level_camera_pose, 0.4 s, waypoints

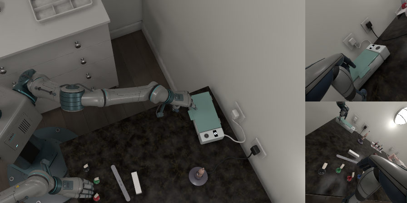R -288 1436 233, 0 100 0, 100 0 5, 93, tips 15 -10 122, 21 103 119, 4 105 123, -13 105 119, -28 102 98. L 172 1488 594, 24 97 0, -97 24 -3, 43, tips 15 -5 121, 16 -90 122, 7 -36 86, -8 -31 78, -18 -32 70. Camera 1571, 1 92 39, 100 -1 0
R428859308500600500600500505093t500500500i500500500m500500500r500500500l500500500 L543872398524597500403524497043t500500500i500500500m500500500r500500500l500500500

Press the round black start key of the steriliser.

L551872378525597497404525508043i499500500m500500499r500500499
